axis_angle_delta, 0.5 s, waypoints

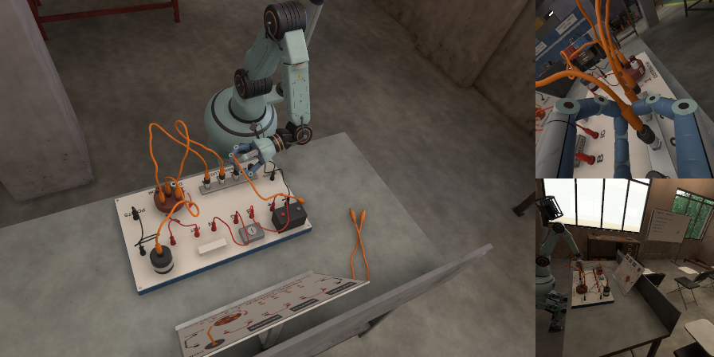R 316 -228 132, 6 -97 -24, -49 18 -85, 9, tips 0 -12 130, 13 10 132, -8 -1 128. Base. Camera 1004 -530 1047, -52 33 -79, 43 90 10

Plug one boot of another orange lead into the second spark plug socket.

position: 0.0 0.1 -0.2; gripper: 0.0; thumb: 0.0 0.8 -0.5; index: -1.6 -1.5 -1.4; middle: 1.1 0.2 -0.6
base: 0.0 0.0 0.0
